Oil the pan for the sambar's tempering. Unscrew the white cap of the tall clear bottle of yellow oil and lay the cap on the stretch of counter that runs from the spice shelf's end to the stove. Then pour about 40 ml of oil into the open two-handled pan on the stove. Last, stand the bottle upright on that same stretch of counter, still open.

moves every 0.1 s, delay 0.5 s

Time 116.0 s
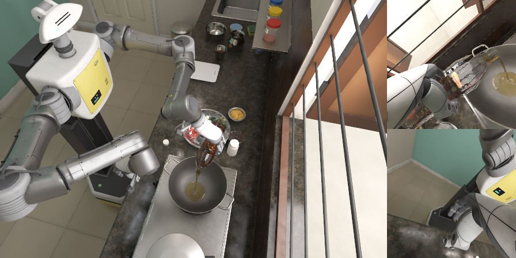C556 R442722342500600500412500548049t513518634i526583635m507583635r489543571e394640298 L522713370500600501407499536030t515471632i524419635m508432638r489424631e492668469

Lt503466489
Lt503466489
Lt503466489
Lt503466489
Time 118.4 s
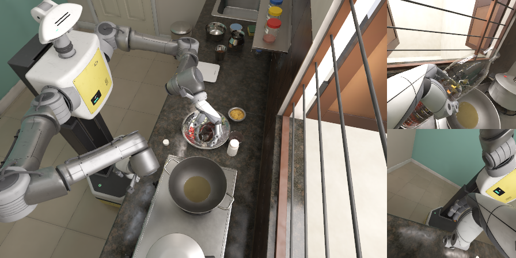C556 R442722342500600500412500548049t513518634i526583635m507583635r489543571e394640298 L515689367477572435406500534030t515471632i524419635m507432638r489424631e496685493

L483511556487496503500t503466489
L483516555488496503500t503466489
L483521553490495503500t503466489
L483525551491494502500t503466489
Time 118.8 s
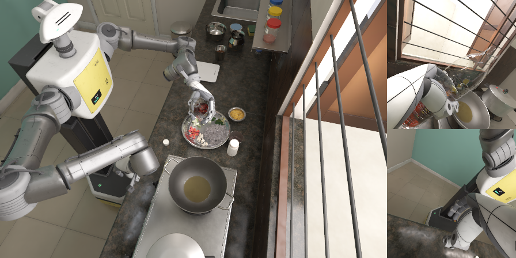C556 R442722342500600500412501548049t513518634i526583635m507583635r489543571e393640298 L509685390477552418404502528030t515471632i524419635m507432638r489424631e491702518

L482529548493494501500t503466489
L482531546494495501500t503466489
L483533545494494502500t503466489e434523537
L483534544494494502500t503466489e432514537
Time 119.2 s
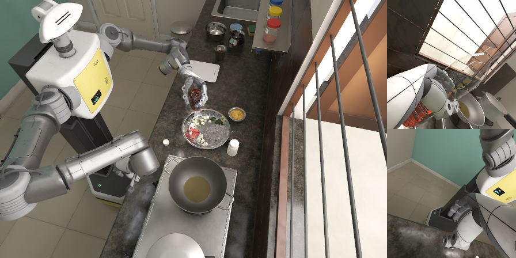C556 R442722342500600500412500548049t513518634i526583635m507583635r489543571e394640298 L503689413481533408402502521030t515471632i524419635m507432638r489424631e476719540

L483535543495494501500t503466489e430510532
L483536542495495501500t503466489e429510525
L485538537495495501500t503466489e433510516
L488540530496496501500t503466489e441508508
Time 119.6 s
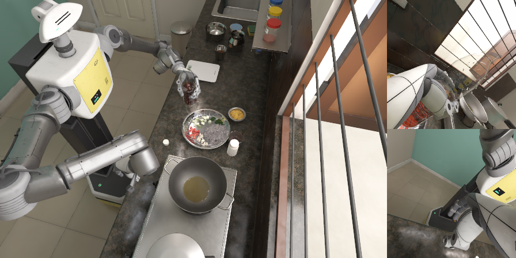C556 R442722342500600500412500548049t513518634i526583635m507583635r489543571e394640298 L497700433489522403401502512030t515471632i524419635m507432638r489424631e452735557

L492541521498497501500t503466489e453508500
L494542513499498501500t503466489e465508496
L497541506t503466489e478509494
L498538502t503466489e486508493
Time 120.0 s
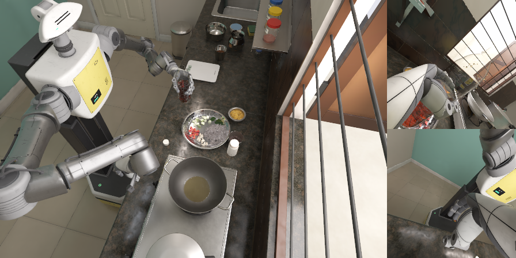C556 R442722342500600500412500548049t513518634i526583635m507583635r489543571e394640298 L491713451497514401400501503030t515471632i524419635m507432638r489424631e422741570

L499531501t503466489e492506494
L499523501t503466489e495504495
L499516500t503466489e498503497
L499509500t503466489e500502498
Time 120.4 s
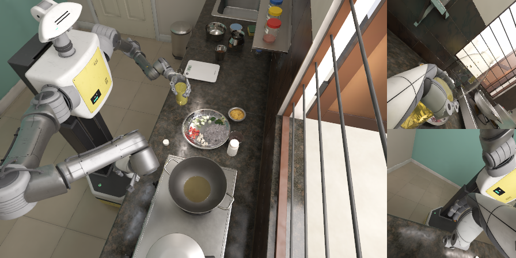C556 R442722342500600500412501548049t513518634i526583635m507583635r489543571e394640298 L488730461502509400400500498030t515471632i524419635m507432638r489424631e401744571

L499504500t503466489e501501499
Lt503466489e502500500
Lt503466489
Lt503466489
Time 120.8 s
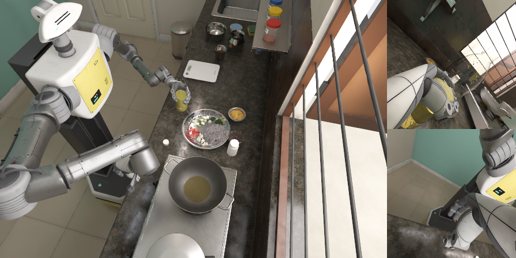C556 R442722342500600500412501548049t513518634i526583635m507583635r489543571e394640298 L488744461502509400400499498030t515471632i524419635m507432638r489424631e396747568

Lt503467489
Lt503467489
Lt503467489
Lt503467489
